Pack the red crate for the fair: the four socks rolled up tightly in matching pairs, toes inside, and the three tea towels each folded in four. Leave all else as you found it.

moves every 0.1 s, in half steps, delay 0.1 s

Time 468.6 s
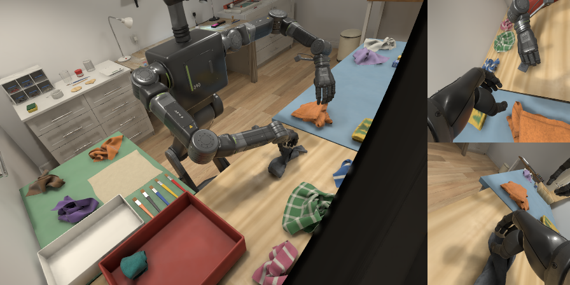C540 R543702461506599508554490584028t515526623i521568625m504569625r487567622l473569609e462636403 L588664492499600493512507599035t515478625i521428625m504428626r487427622l472426609e558600585

R492508493508500495500i500495500m500495500r500496500l500496500
R492510493508500495500t500502501m500496500
R492510493507500497500t500502501i500495500m500495500r500495500l500495500
R492510493507500497500t500503501i500495500m500495500r500495500l500495500
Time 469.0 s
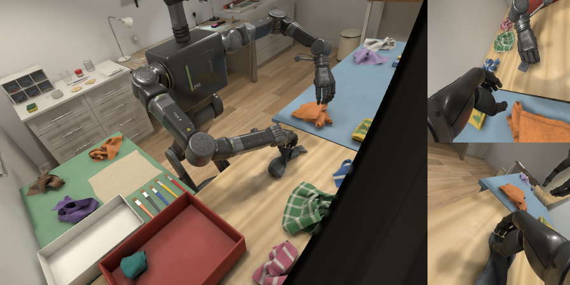C540 R542701460509599512554485583019t515529624i521563625m504563625r487563622l473565609e459639403 L588664492499600493512507599035t515478625i521428625m504428626r487427622l472426609e558600585

R494512494507500497500t500502501i500495500m500495500r500495500l500494500
Rt500503500i500494500m500495500r500495500l500494500
Rt500503500i500494500m500495500r500495500l500494500
R496510500t500502501i500494500m500495500r500495500l500494500
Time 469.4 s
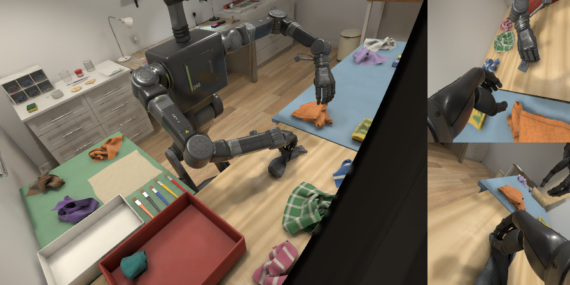C540 R542702459510598515553482583007t515535624i521557626m504558625r487557622l472558610e457640402 L588664492499600493512507599035t515478625i521428625m504428626r487427622l472426609e558600585

Rt500501501i500494500m500495500r500494500l500494500
R496504500t500501501i500494499m500495500r500494500l500494500
R496502500t500503501i500494499m500495500r500494500l500495500e502496497
R496498500m500494500
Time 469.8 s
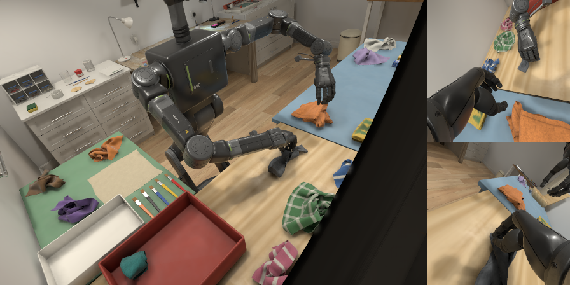C540 R542702459510598515553481583000t515539624i521550626m504552626r487550622l472551610e456640402 L588664492499600493512507599035t515478625i521428625m504428626r487427622l472426609e558600585

R497494498497500501500t500505500
R497490498493498503500t501507499
R495486497492498505500t501508499
Rt501506499i499499500
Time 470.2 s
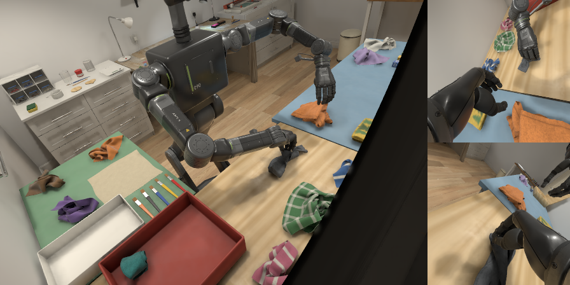C540 R541700459509599513553485584000t515540625i522549625m504549627r487547622l472549610e458638401 L588664492499600493512507599035t515478625i521428625m504428626r487427622l472426609e558600585

Rt501510496i499496498m501495497
Rt501515494i498492497m501493496
Rt502517493i499490496
Rt502515494
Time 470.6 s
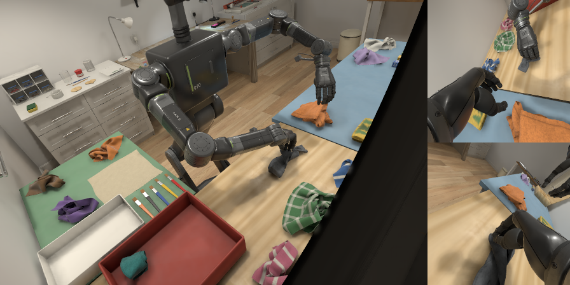C540 R541700458508599512553486584000t515543624i521551626m504547625r487547622l472549610e458637400 L588664492499600493512507599035t515478625i521428625m504428626r487427622l472426609e558600585

R498496499500498500500t502516494i499489496
R497492501497492501500t502517493m500495497
R496486500497486501500i498488495
R494482499496478502500
R493478496493472503500
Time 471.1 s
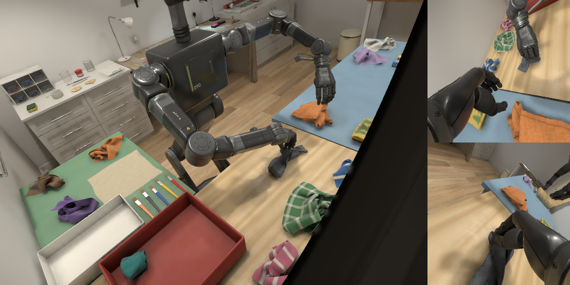C540 R541698458507599511548487587000t514544624i521551626m503547625r487547622l472549610e459636401 L588664492499600493512507599035t515478625i521428625m504428626r487427622l472426609e558600585

R493474496492468502500
R491474495492466502500t501500500i499499499m501504500r500504500l500502500
R491476495492466502500l500504500
R491478495493466503500t501502499i499497499m501502500
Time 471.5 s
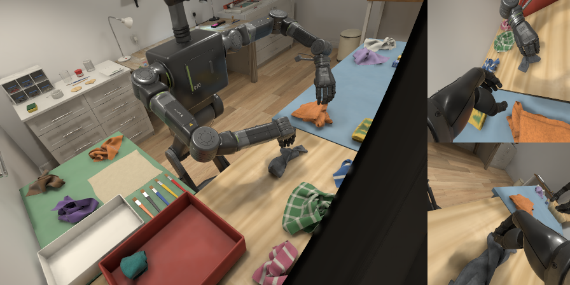C540 R539694457503600507528493596000t514544624i522551626m503547625r487548622l472549610e464632402 L588664492499600493512507599035t515478625i521428625m504428626r487427622l472426609e558600585

R490480494492464502500t501511496i499492497m501498499
R491480492493464500500t501505499i500495499m500499500e528474515
R491482492494464499500t501503500i500496499
R492484490494464499500t501502499i500497499
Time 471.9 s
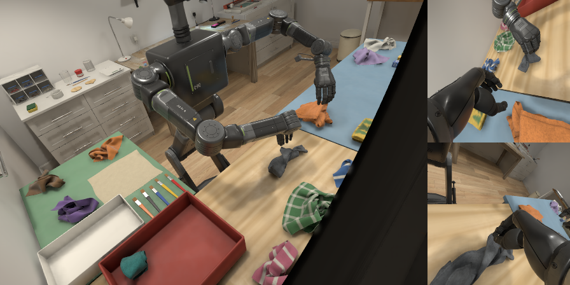C540 R538690456501600502502498600000t514544624i521552626m504550625r487551622l472553610e469628405 L588664492499600493512507599035t515478625i521428625m504428626r487427622l472426609e558600585

R490484489492464498500t500500499i500498499m500500499
R490484489492466498500t500500499
R491486488491466499500t500502499
R491486488493464500500t501504499
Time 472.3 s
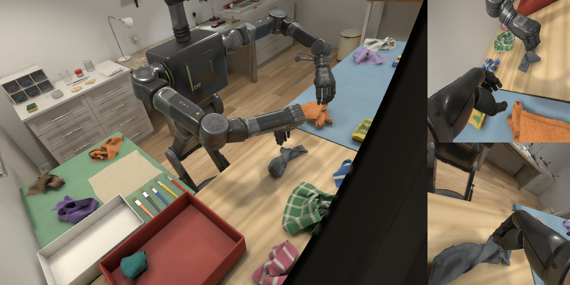C540 R536686454503600497476503597000t514541624i522550625m504550625r487551622l472553610e473624407 L588664492499600493512507599035t515478625i521428625m504428626r487427622l472426609e558600585

R490486489494464499500
R491488488494464499500
R491490488494464499500e517480515
R489490487494464499500e514478511
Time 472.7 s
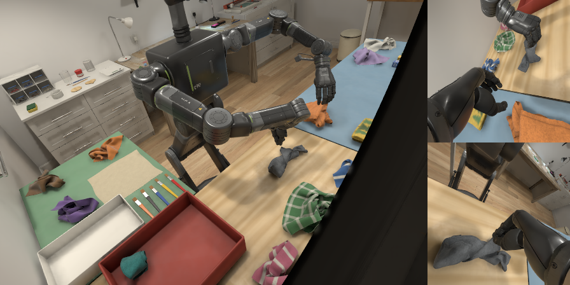C540 R535684451505600493451508587000t514541625i522549625m504550625r487551622l472553610e476621410 L588664492499600493512507599035t515478625i521428625m504428626r487427622l472426609e558600585

R490490485495464497500
R490492485496464495500t501503499
R490492482496466495500
R490494482495466497500
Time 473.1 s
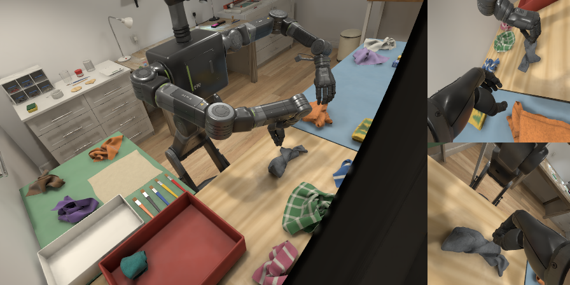C540 R534683448510599492430513570000t514541625i522549625m504550625r487551622l472553610e479618411 L588664492499600493512507599035t515478625i521428625m504428626r487427622l472426609e558600585

R490494482497468498500
R490494485498470496500
R492496486498476496500
R495498490498484499500
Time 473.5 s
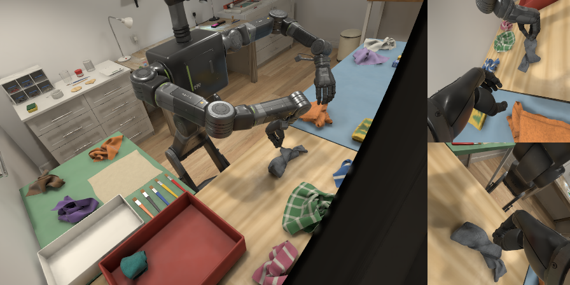C540 R532682444514599492416516551000t514541624i522549625m504550625r487551622l472553610e479616411 L588664492499600493512507599035t515478625i521428625m504428626r487427622l472426609e558600585

R496498495
hold
R497498501500500500500
hold
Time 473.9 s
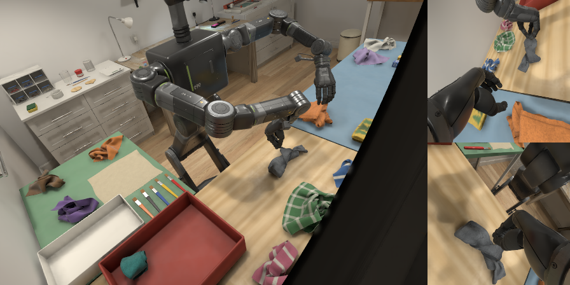C540 R532682443515599493412517545000t514541624i522549625m504550625r487551622l472553610e479615411 L588664492499600493512507599035t515478625i521428625m504428626r487427622l472426609e558600585

Ri500502500
Rt500503498
hold
Rt500504498
R497496498t501504499i501503501l500501500 Lt500503500i500497500m500497500r500497500l500497500
R491492492500508500500t501497500i501510502m500506501r500506500l499506500 L495498497501500498500t500506500i500494500m500494500r500494500l500493500
R483486485500516500500t500487501i502516502m500515502r500510500l500514500e486490477 L491496495503502499500l500494500
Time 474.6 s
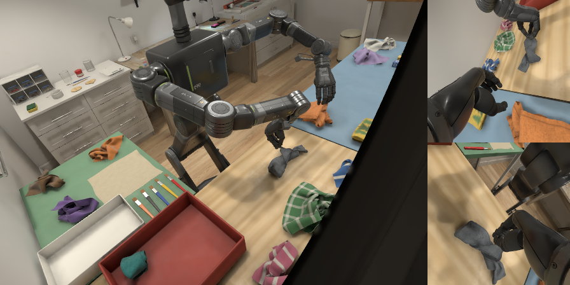C540 R532681443515599493412517545000t514541624i522550626m504550625r487551622l472553610e479615410 L588664492499600493512507599038t515480625i521426625m504427626r487426622l472424609e558600585

R473482479500522500500t500482500i501515500m500518501r501514500l500517500e475488464 L487494490503504499500
R467478473502528501500t500485500i500515499m500513500r501509499 L485494486503504499500
R466476470502532501500m500507499r500510500l501507499 L481496484503504499500
R466476468502534501500i499505499 L481496484504506500500
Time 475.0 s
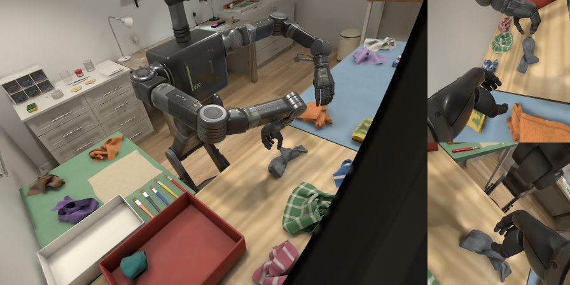C540 R526678438513599490422516560028t514524624i523567626m504568626r488565621l472570610e473614403 L586664490500600495514505599047t515484625i521422625m504422626r487421622l472419609e559602584

R465478469502536501500t501500500 L480496483505506499500
R465478469502536501500r500501500 L477496479504506498500
R466480470502534501500 L476496478504504498500
R466482470503534502500t500496501i499504500m500505500r500505500l500505500e453490465 L476498478504504500500
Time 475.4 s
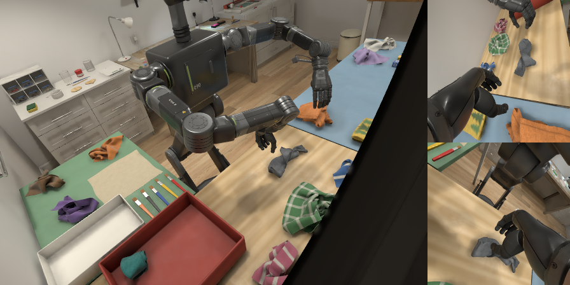C540 R519673431510599488440515579031t515523624i522570625m504569625r487570622l473572609e463613393 L582664486500600498519502598047t515484625i521422625m504422626r487421622l472419609e560607582

R468484471503536502500t500490501i499510500m500511500r500511500l500508500 L474498477505508499500
R468486471503536502500t500486500i499514500m500514500r500513500l500514500 L471500475505510499500
R467488473503536499500i500510500r500510500 L468500471507512497500
R467488473503534499500 L466500470507514497500
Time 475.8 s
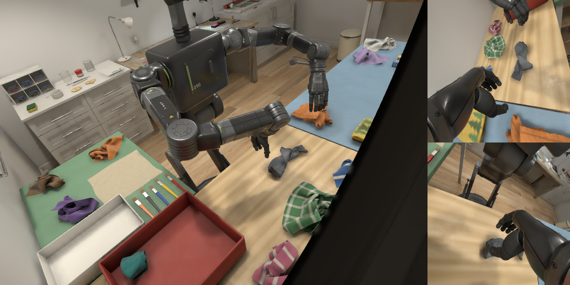C540 R513670425505599488463513592053t515513624i521581625m504581625r488581622l472583609e452612386 L577664481501600502524498597047t515484625i521422625m504422626r487421622l472419609e561614577

R467490473504534500500l500502500 L463500468507514497500
R467490473504534500500r500501500 L461502467507512497500
R466490475504536500500 L461502465507514497500
R468490476503536499500e440492480 L458504461507514497500
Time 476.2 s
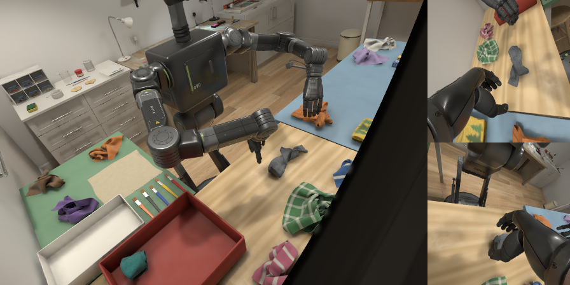C540 R506668419503599490487511599060t515509624i521584625m504584625r487584622l472587609e440612380 L569665475504600507533492594047t515484625i521422625m504422626r487421622l472419609e564621569

R468492476504534498500e440490483 L456506460507514497500
R467490478505534499500 L455506459507514497500
R467490478504534500500 L453506458505514496500
R468492479504534500500 L451508457507512497500
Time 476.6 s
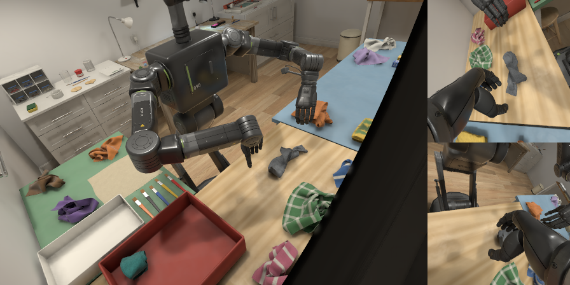C540 R499667415501600492514507599060t515509624i521584625m504584625r487585622l472587609e426610377 L561666466507599511543487589047t515484625i521422625m504422626r487421622l472419609e566629558

R470494477503534499500 L451510457507512497500
R470494477503536499500 L451510454507514497500
R470494480504536500500 L451510454507514497500
R470494480504534500500 L449510453505514499500
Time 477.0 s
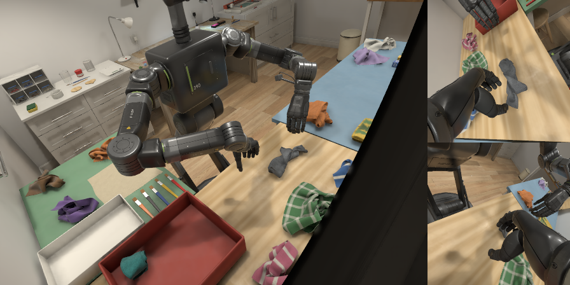C540 R493666410499600495539505592060t515509624i521584625m504584625r487585622l472587609e414610375 L551669456510598515551482584047t515484625i521422625m504422626r487421622l472419609e567635544

R472494481503532499500 L450514456505512496500
R472494481501532498500 L449518453506512494500
R472494481501532498500 L446524451506512494500
R474494482502532497500e448484509 L445532448506512494500
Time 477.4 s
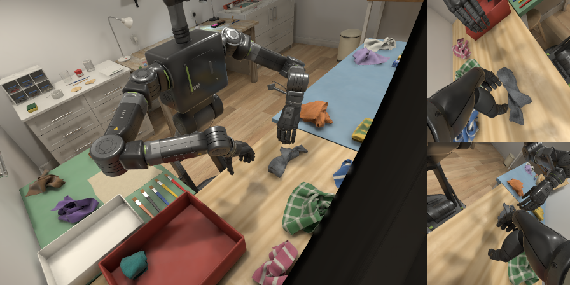C540 R487665405499600497560503580060t515509624i521584625m504584625r487585622l472587609e402609376 L540673446515597519558476578047t515484625i521422625m504422626r487421622l472419609e565639529

R474494485504530498500 L443540447506512494500
R474494485501528498500 L443542447506512494500
R476496486501528498500 L445542448505512496500
R481496489501524498500 L452538455503510495500
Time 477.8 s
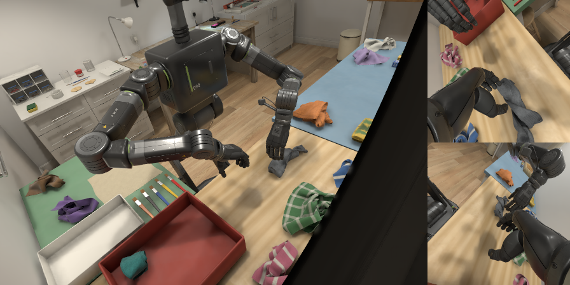C540 R482664401500600499576501565060t515509624i521584625m504584625r487585622l472587609e391606378 L529681434520595522564470571047t515484625i521422625m504422626r487421622l472419609e559643513

R486496492501518498500 L464530467502508497500
R492496498500512500500 L476520478501506498500
R497496501500506500500 L489508491
R501498503500502500500
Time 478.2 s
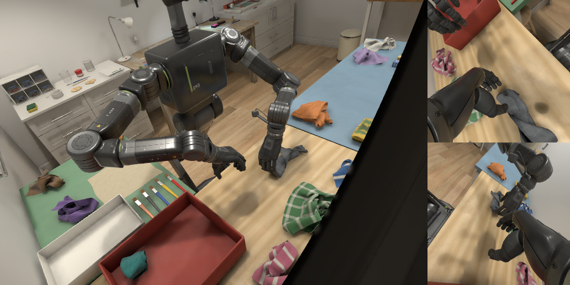C540 R479664399500600500584500555060t515509624i521584625m504584625r487585622l472587609e384605380 L522687427524594523567467567047t515484625i521422625m504422626r487421622l472419609e554645503

hold
hold
R499498502
hold
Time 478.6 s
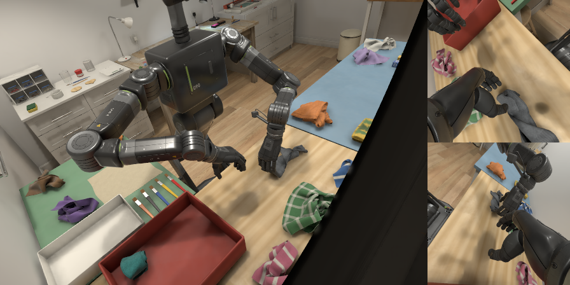C540 R480664399501600500584500555060t515509624i521584625m504584625r487585622l472587609e384605380 L522687427523594523567467567047t515484625i521422625m504422626r487421622l472419609e553645502

L501498505
hold
hold
hold
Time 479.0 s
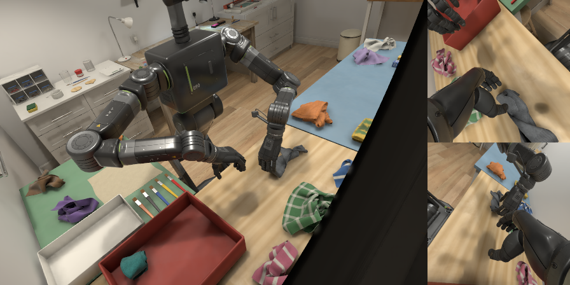C540 R479664399501600500584500555060t515509624i521584625m504584625r487585622l472587609e384605380 L522687428523594523567467567047t515484625i521422625m504422626r487421622l472419609e554645503

L502508504t500503500i500498500m500497500r500498500l500498500
L503518507t500502500i500499500m500498500r500499500l500499500
L505524508t500505500i500496500m500495500r500496500l500496500
L504524505t500501500i500498500m501499500r500498500l500498500
L504524505t500505500i500495500m501495500r500495500l501497500
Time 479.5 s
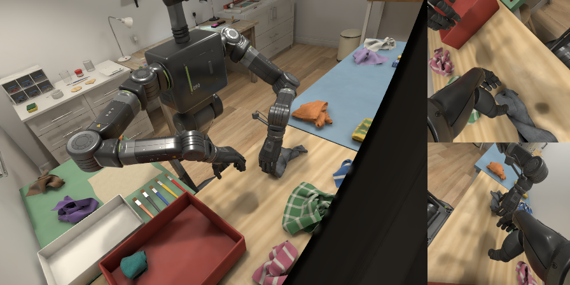C540 R479664399501600500584500555060t515509624i521584625m504584625r487585622l472587609e384605380 L522691428523594523567467567052t515487625i521420625m503420626r487420622l472417609e553647504

L503522507l501497500
L503522507496500502500l500497500
L503522507495500504500
L504520505495500504500
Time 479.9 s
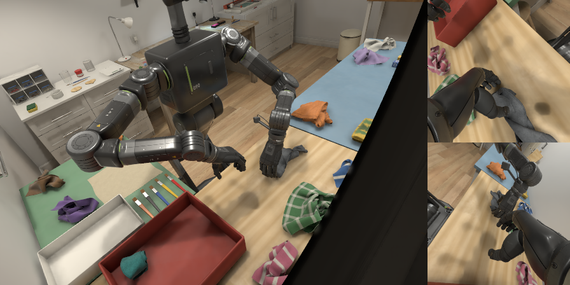C540 R479664399501600500584500555060t515509624i521584625m504584625r487585622l472587609e384605380 L523696429523595523567468567061t514491625i521416625m504415626r487415622l473413609e553648506

L504518505495500504500t501497500i500502500m500503500r500502500l500503500
L501512503t501496500m500501500
L497504501501500498500t500498500m500502500l500501500
L496500500505500496500t500499500r500505500l500504500
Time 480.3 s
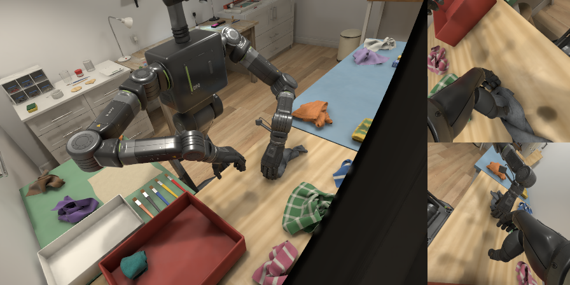C540 R479664399501600500584500555060t515509624i521584625m504584625r487585622l472587609e384605380 L524700429520596520568472568058t515489625i521417625m504416626r487416622l472415609e552650509

L497500498505500496500t500495500i500503500m500502500r500506500l500506500
L497500498506500494500t501488499i500506500m500504499r500506500
L497500498506500494500l500503500
L497500498506500494500t501485497i500509499m500506499r500504500l500503500
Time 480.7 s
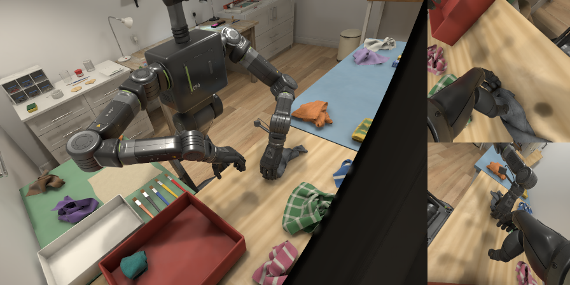C540 R479664399501600500584500555060t515509624i521584625m504584625r487585622l472587609e384605380 L523700429523595523567467567049t515484625i521421625m504419625r487422622l472421609e551650506

L496500500506500494500t500491498i500507499m500506499r500505500l500505500
L496500500507500492500t500490498i500508499m500507500r500506500l500506500
L497498498507500492500t500492499i500507500m500506500r500506500l500506500
L498498499503500495500t499508502i500498501m500500501r500499500l500499500
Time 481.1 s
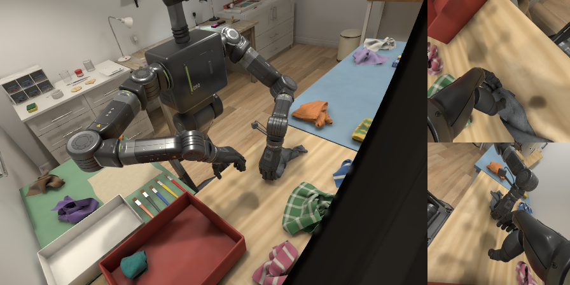C540 R479664399501600500584500555060t515509624i521584625m504584625r487585622l472587609e384605380 L522701428527592528565461565027t516470622i521430624m504426624r487427622l472426609e550649502

Lm499500501r500498500l500498500
hold
hold
L499498502i500498500
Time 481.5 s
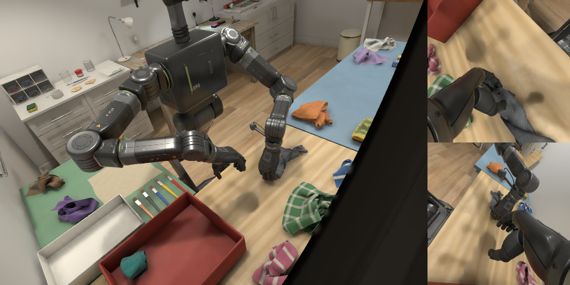C540 R479664399501600500584500555060t515509624i521584625m504584625r487585622l472587609e384605380 L522700428530591529564459565033t515477624i521430625m504428625r487427622l472426609e549649501

L499498502t500498500i500501500m500502500r500502500l500502500
L501500503t500496500r500506500l500506500
L502502504t501490498i500505499m501503499r500506500
L504504505501500498500t501484497i500508499m501504499r500505500l500505500
L503504507t502482495i500510498m500505498r500503500l500503500
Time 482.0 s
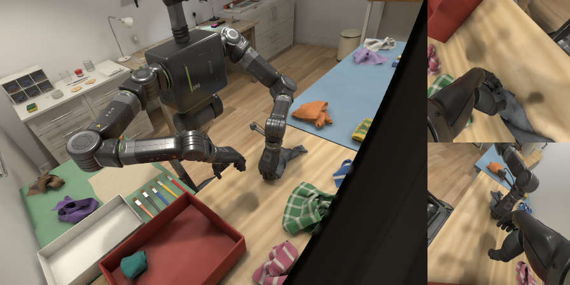C540 R479664399501600500584500555060t515509624i521584625m504584625r487585622l472587609e384605380 L522701428530591529564459565029t515474624i521431625m504430625r487432622l472430609e549649501

L501502505503500499500m500504499r500503500l500503500
L502502504504500498500t501491497i500507498m500505499r500504500l500504500
L502500504505500496500t500493498
L504500505506500494500
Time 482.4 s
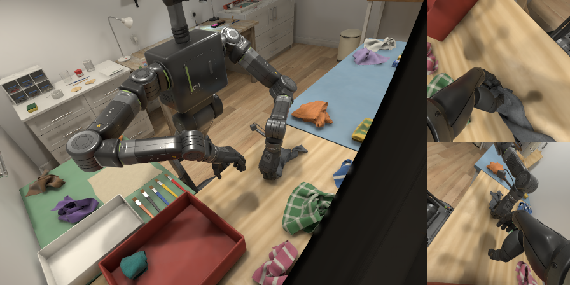C540 R479664399501600500584500555060t515509624i521584625m504584625r487585622l472587609e384605380 L523702428531590531564457564008t517460620i521438624m504436623r487436622l472434609e549649500

L504500505507500492500t500494498i499506499m500503500r500502500l500502500
L503500507507500492500t500493498r500502500
L505498508506500494500r500502500l500502500
L505498508t500492498i500507498m500503500r500502500l501502500
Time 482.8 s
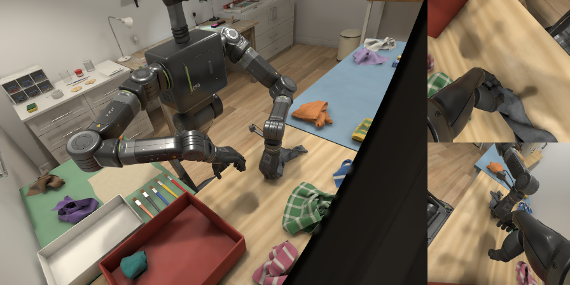C540 R479664399501600500584500555060t515509624i521584625m504584625r487585622l472587609e384605380 L523702429535587535561451562005t516459621i521439624m504439623r487439622l472437609e549648498

L507494509495500504500i500508498r500503500l501503500
L507492509486500512500t500491497
L507490509480500518500i500509498m500504499r500502500
L507490509481500519500t501490496i500510497r500502500l500501500
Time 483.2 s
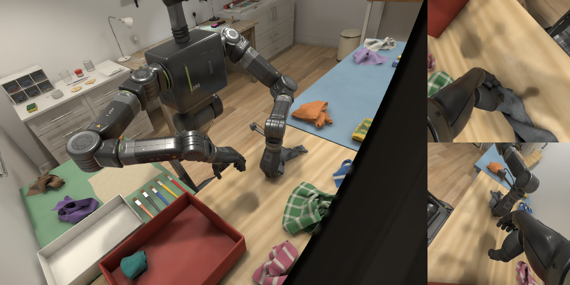C540 R479664399501600500584500555060t515509624i521584625m504584625r487585622l472587609e384605380 L524701430533589532563454563004t516459621i521439625m504440624r487442622l473440609e550648501

L504492505487500513500l500501500
L501496503m500504499l500502500e508496510
L499498502i499510497
Lt500489496r500501500
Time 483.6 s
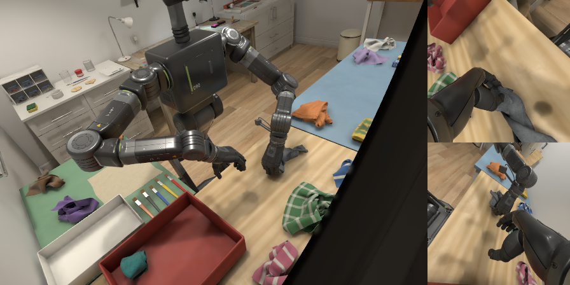C540 R479664399501600500584500555060t515509624i521584625m504584625r487585622l472587609e384605380 L525700431524594523567467567003t517458621i521439625m504441624r487444622l473441609e553649507

L501494503498500503500i499511497
L502488504494500506500l500501500
L501480505490500508500m500504499r500501500
L501476505489500510500t500488496i499511496
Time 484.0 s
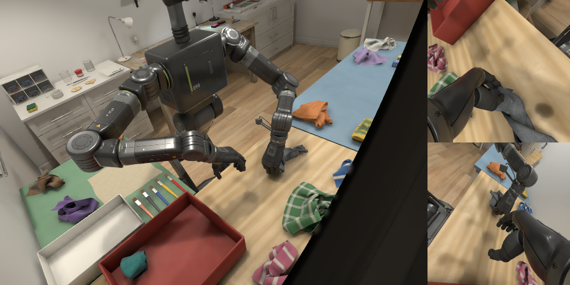C540 R479664399501600500584500555060t515509624i521584625m504584625r487585622l472587609e384605380 L525699430522595521567469567003t517459622i521440626m504441624r487445622l473443609e554648509

L504470505489500510500r500501500
L506468506491500511500i499512496r500501500l500501500
L503478507t501487495m501505498r500501500
Lr500501500l500501500
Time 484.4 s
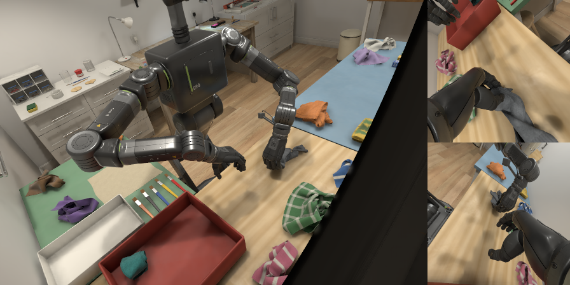C540 R479664399501600500584500555060t515509624i521584625m504584625r487585622l472587609e384605380 L525693431515598514569479569002t517458622i520440626m504442625r487445622l473443609e556648513

L501498503i500513496
hold
L502496501r500501500
L502486504497500501500l500501500
L505474508496498502500
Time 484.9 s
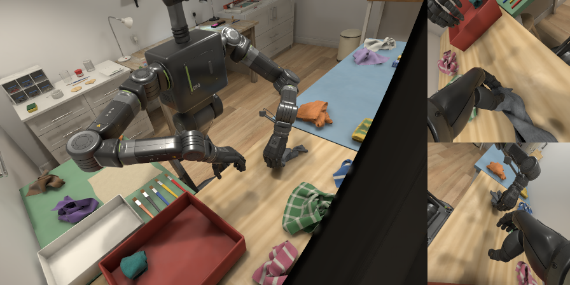C540 R479664399501600500584500555060t515509624i521584625m504584625r487585622l472587609e384605380 L525692431514598514569480569002t517458622i521440626m504442625r487447622l473444609e556648514

L509460512496498502500
L511450513495498504500
L514440515495498504500
L515436518497498505500
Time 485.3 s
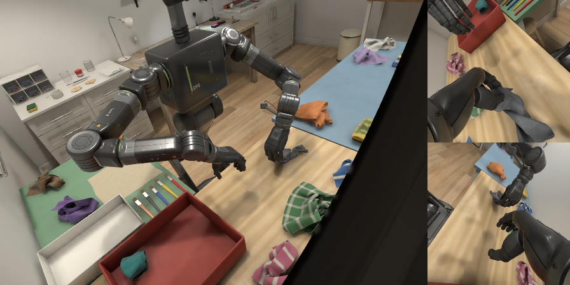C540 R479664399501600500584500555060t515509624i521584625m504584625r487585622l472587609e384605380 L527683433511599511569485571002t517458622i521440626m504442625r487447622l473445609e558646516

L516434519496496507500
L517436518494496506500
L518438520495496504500
L518438520495496504500
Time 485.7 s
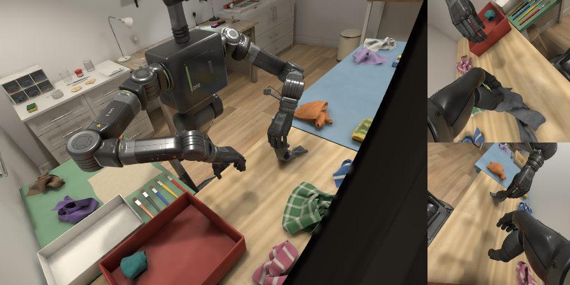C540 R479664399501600500584500555060t515509624i521584625m504584625r487585622l472587609e384605380 L531670436507599507567490573002t517458622i521440626m504442625r487447622l473445609e562641520

L520436521495494504500
L522438522498494503500
L522438522498496503500
L522438522495496504500
